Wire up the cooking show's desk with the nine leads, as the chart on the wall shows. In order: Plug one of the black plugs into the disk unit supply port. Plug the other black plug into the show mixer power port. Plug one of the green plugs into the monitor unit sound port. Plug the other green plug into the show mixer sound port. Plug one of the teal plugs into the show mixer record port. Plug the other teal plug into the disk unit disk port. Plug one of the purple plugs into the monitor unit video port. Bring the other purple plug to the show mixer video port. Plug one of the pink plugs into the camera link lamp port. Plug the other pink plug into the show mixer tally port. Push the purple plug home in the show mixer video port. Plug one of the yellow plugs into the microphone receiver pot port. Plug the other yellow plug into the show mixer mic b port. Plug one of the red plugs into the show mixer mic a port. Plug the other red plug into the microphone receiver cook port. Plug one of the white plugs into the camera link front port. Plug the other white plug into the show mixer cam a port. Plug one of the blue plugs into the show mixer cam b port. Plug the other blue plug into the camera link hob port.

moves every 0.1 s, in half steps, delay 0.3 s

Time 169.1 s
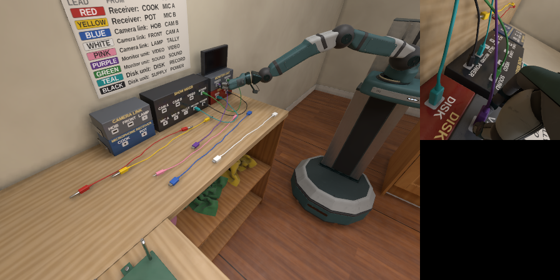C538 R509607507426527562435498424006t516532624i515561625m507545563e642545494

R490502519500502500500
R488504520
R487504520
R487504516
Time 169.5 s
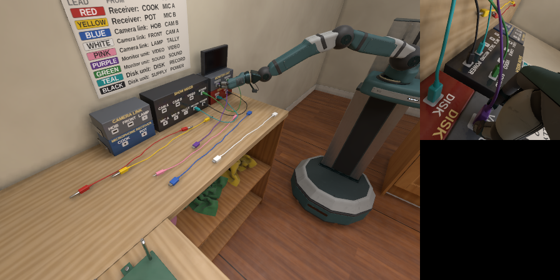C538 R508606508427527562435498424004t517533624i516561625m507545563e642546495

R489502511
hold
R488500509
R495500504
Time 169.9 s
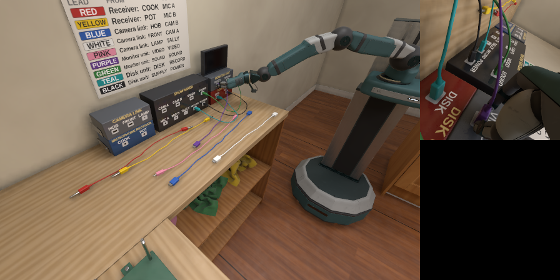C538 R507606509427527563435498424004t517533624i516561625m507545563e641548495

R503500501
R502500499501500502500
hold
R501500502500500500500
